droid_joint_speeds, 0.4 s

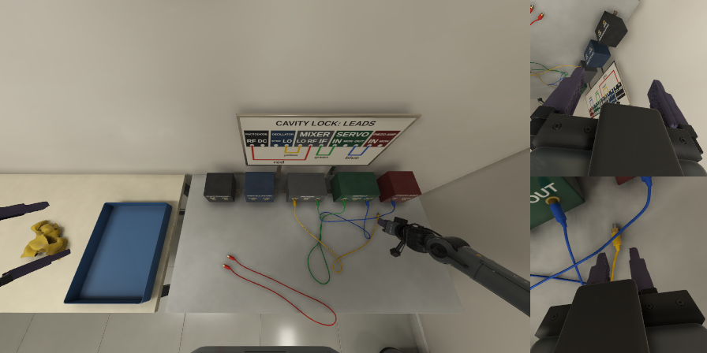R joints 5 80 -54 94 -14 -20 99, 384 -547 55, 45 -11 -89, -23 -97 1, 32. L joints 87 129 -56 142 -67 31 -131, 277 430 510, 54 -28 -79, 82 40 42, 94. Torso joints 640. Base. Head 0 64. Camera 222 0 872, 44 0 -90, 0 -100 0

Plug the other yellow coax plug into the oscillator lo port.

[0.21, -0.23, -0.12, -0.30, -0.04, 0.06, -0.12, 0.66, 0.00, 0.00, 0.00, 0.00, 0.00, 0.00, 0.00, 0.00, 0.001, 0.000, 0.000, 0.000, 0.00, 0.00]
